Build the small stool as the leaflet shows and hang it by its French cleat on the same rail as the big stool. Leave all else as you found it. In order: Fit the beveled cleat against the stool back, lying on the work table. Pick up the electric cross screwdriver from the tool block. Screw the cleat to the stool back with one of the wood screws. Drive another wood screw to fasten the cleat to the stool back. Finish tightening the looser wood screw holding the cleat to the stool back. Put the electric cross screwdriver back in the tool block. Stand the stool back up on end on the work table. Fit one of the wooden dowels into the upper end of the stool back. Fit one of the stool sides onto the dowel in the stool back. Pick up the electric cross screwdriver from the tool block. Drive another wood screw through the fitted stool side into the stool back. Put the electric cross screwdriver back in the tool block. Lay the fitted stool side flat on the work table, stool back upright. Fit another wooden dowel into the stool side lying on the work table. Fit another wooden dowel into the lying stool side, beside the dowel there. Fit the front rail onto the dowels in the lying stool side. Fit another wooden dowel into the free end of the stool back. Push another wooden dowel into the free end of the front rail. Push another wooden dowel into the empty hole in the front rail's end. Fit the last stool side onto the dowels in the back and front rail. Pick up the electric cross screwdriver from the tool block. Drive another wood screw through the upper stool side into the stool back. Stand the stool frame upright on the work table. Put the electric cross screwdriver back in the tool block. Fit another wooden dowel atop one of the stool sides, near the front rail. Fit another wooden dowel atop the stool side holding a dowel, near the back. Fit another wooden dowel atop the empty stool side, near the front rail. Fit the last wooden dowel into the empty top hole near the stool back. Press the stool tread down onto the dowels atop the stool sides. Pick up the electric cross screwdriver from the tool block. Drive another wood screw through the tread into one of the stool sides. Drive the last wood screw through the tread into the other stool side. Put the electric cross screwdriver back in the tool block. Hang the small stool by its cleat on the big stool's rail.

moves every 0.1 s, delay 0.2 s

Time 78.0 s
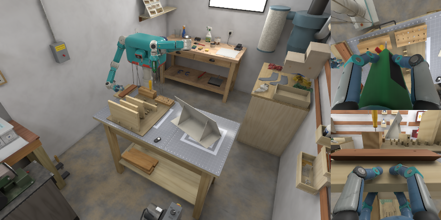C539 R384788687586500450464570438022t500483623i517500622m500518623r482500623e347755777 L473704663501600500600499497035t500523623i524500622m500475623r476500622e545651665

Rt498522487i464507471m496457455r542505457 L451518526e439496476
Rt498522487i464507471m496457455r542505457 L449520525e434500480
Rt498522487i464507471m496457455r542505457 L449522525e431503487
Rt498522487i464507471m495457455r542505457 L449522525e432506493
Rt498522487i464507471m495457456r542505457 L449522525e433509498
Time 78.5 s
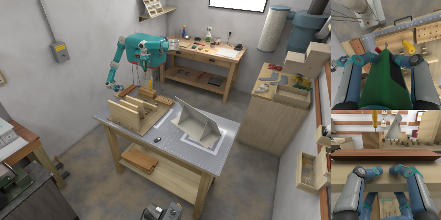C539 R384788687586499450464570438021t500483623i517500622m500518623r482500623e347754777 L448711677501600500600499497035t500523623i524500622m500475623r476500622e515648652

Rt498522487i464507471m495457456r542505457 L449522525e435511504
Rt498522487i464507471m495457456r542505457 L449522525e438513509
Rt498522487i464507471m495457456r542505457 L452522523e443515513
Rt498522487i464507471m495457456r542505457 L462523518e457516511
Rt498522487i464507471m495457456r542505457 L475523512e471516508
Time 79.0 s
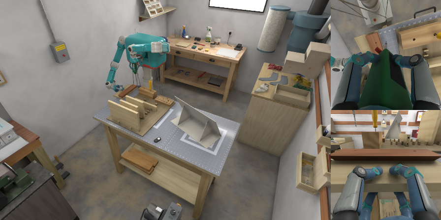C539 R384788687586499450464570438021t500483623i517500622m500518623r482500623e347755777 L420724690501600500600499497035t500523623i524500622m500475623r476500622e479653652

Rt498522487i464507471m495457456r542505457 L489513505e486510504
Rt498522487i464507471m495457456r542505457 L497502501e496504501
Rt498522487i464507471m495457456r542505457
Rt498522487i464507471m495457456r542505457
Rt498522487i464507471m495457456r542505457
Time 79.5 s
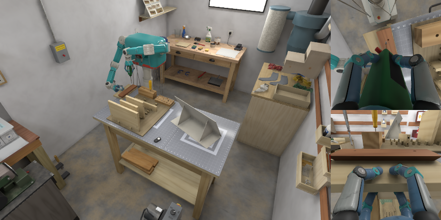C539 R384788687586499450464570438021t500483623i517500622m500518623r482500623e347754777 L408734696501600500600499497035t500523623i524500622m500475623r476500622e464659656

Rt498522487i464507471m495457456r542505457
Rt498522487i464507471m495457456r542505457
Rt498522487i464507471m495457456r542505457 L501499500
Rt498522487i464507471m495457456r542505457
Rt498522487i464507471m495457456r542505457 L501498501
Rt498522487i464507471m495457456r542505457
Rt498522487i464507471m495457456r542505457
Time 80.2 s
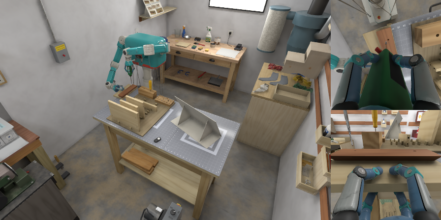C539 R384788687586499450464570438021t500483623i517500622m500518623r482500623e347754777 L408734695500600500600500497035t500523623i524500622m500475623r476500622e465659655

Rt498522487i464507471m495457456r542505457 L503499500
Rt498522487i464507471m495457456r542505457 L505502498
Rt498522487i465507471m495457456r542505457 L506506498
Rt498522487i465507471m495457456r542505457 L505507498
Rt498522487i465507471m495457456r542505457 L503507499
Rt498522487i465507471m495457456r542505457 L501507500
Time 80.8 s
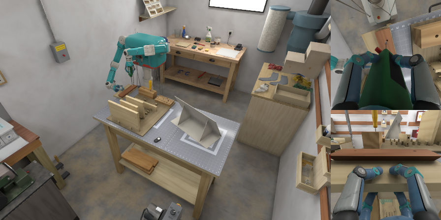C539 R384788687586499450464570438021t500483623i517500622m500518623r482500623e347754777 L410736695500600500600500497035t500523623i524500622m500475623r476500622e466660654

Rt498522487i465507471m495457456r542505457 L501507501
Rt498522487i465507471m495457456r542505457 L501505501
Rt498522487i465507471m495457456r542505457 L500503501
Rt498522487i465507471m495457456r542505457
Rt498522487i465507471m495457456r542505457
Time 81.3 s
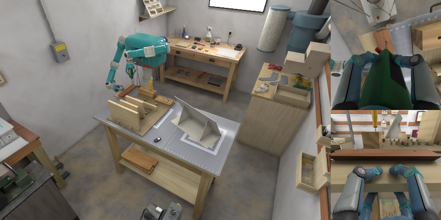C539 R384788687586499450464570438021t500483623i517500622m500518623r482500623e347754777 L411740694500600500600500497035t500523623i524500622m500475623r476500622e466663654

Rt498522487i465507471m495457456r542505457
Rt498522487i465507471m495457456r542505457
Rt498522487i465507471m495457456r542505457 L501499501
Rt498522487i465507471m495457456r542505457 L501502501
Rt498522487i465507471m495457456r542505457 L501504501
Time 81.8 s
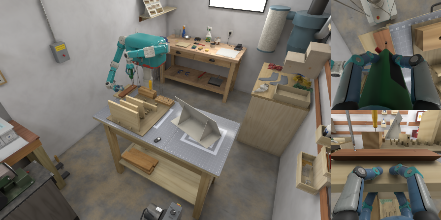C539 R384788687586499450464570438021t500483623i517500622m500518623r482500623e347754777 L410741694500600500600500497035t500523623i524500622m500475623r476500622e465663654

Rt498522487i465507471m495457456r542505457 L500504501
Rt498522487i465507471m495457456r542505457 L500504501
Rt498522487i465508471m495457456r542505457 L501504501
Rt498522487i465508471m495457456r542505457 L502505501i458501467r543501466
Rt498522487i465508471m495457456r542505457
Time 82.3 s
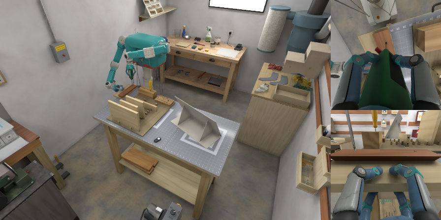C539 R384788687586500450464570438022t500483623i517500622m500518623r482500622e347754777 L410743694500600500600500497035t500523623i524500622m500475623r476500622e465665654

Rt498522487i465508471m495457456r542505457 L501505500i458501466m500544463r543501465
Rt498522487i465508471m495457456r542505457
Rt498522487i465508471m495457456r542505457
Rt498522487i465508471m495457456r542505457
Rt498522487i465508471m495457456r542505457
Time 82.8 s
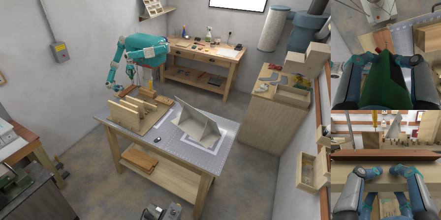C539 R384788687586500450464570438022t500483623i517500622m500518623r482500622e347754777 L410743694500600500600500498035t500524623i524500622m500475622r476500622e465665654

Rt498522487i465508471m495457456r542505457
Rt498522487i465508471m495457456r542505457 L501505500
Rt498522487i465508471m495457456r542505457
Rt498522487i465508471m495457456r542505457
Rt498522487i465508471m495457456r542505457
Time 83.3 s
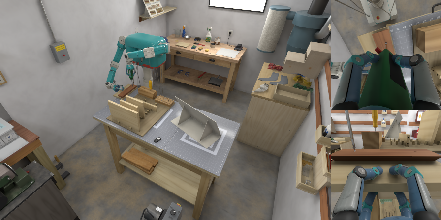C539 R384788687586500450464570438022t500483623i517500622m500518623r482500622e347754777 L410743694500600500600500498035t500524623i524500622m500475622r476500622e465665654

Rt498522487i465508471m495457456r542505457
Rt498522487i465508471m495457456r542505457
Rt498522487i465508471m495457456r542505457
Rt498522487i465508471m495457456r542506457 Li457501466r543501465
Rt498522487i465508471m495457456r542506457
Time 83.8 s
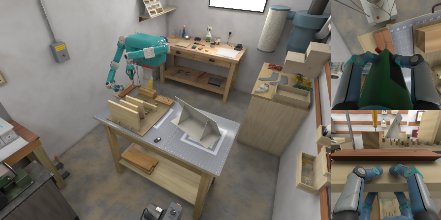C539 R384788687586500450464570438022t500483623i517500622m500518623r482500622e347754777 L410744694500600500600500498035t500524623i524500622m500475622r476500622e465665654

Rt498522487i465508471m495457456r542506457
Rt498522487i465508471m495457456r542506457 L501499500
Rt498522487i465508471m495457456r542506457 L501490500
Rt498522487i465508471m495457456r542506457 L504480496
Rt498522487i465508471m495457456r542506457 L514472486
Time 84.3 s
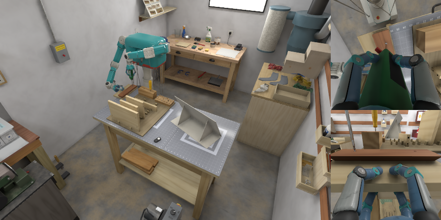C539 R384788687586500450464570438022t500483623i517500622m500518623r482500622e347754777 L410744694501600500600499498035t500523623i524500622m500475622r476500622e465665654

Rt498522487i465508471m495457456r542506457 L525472475
Rt498522487i465508471m495457456r542506457 L533476464
Rt498522487i465508471m495457456r542506457 L537480459
Rt498522487i465508471m495457456r542506457 L538482458e557491492
Rt498522486i465508471m495457456r542506457 L538482458e556492497
